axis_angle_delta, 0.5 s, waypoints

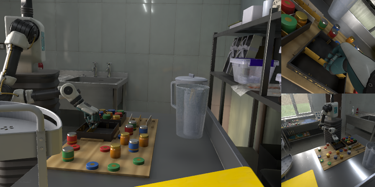R 354 -305 853, 7 1 -100, 98 -21 6, 0, tips 16 41 124, 21 54 124, 4 53 124, -10 40 66, -22 39 59. Base. Camera 355 -1533 1253, 20 96 -18, 98 -19 3

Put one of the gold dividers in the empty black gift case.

position: 0.0 0.0 -0.4; rotation: -0.52 -0.70 -0.49 0.1; thumb: 0.0 0.5 -0.2; index: 0.0 -0.3 -0.1; middle: 0.0 -0.1 0.0; ring: 0.0 0.0 0.0; little: 0.1 0.0 0.0
base: 0.0 0.0 0.0
